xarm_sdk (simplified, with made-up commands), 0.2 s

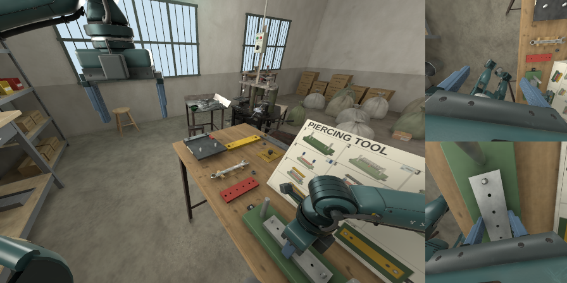R 336 -149 40, 2 1 -100, 70 -72 0, 50. L 369 257 361, 1 0 -100, 46 -89 0, 110. Base. Camera 117 21 475, 83 20 -53, 23 -97 0
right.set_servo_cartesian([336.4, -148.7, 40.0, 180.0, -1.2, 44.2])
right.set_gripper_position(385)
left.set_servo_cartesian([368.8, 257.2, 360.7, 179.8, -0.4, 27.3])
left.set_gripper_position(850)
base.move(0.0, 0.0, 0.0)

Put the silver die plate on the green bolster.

right.set_servo_cartesian([336.4, -148.6, 41.0, 180.0, -1.1, 44.2])
right.set_gripper_position(308)
left.set_servo_cartesian([368.6, 257.3, 360.8, 179.8, -0.4, 27.3])
base.move(-0.3, -0.1, 0.0)
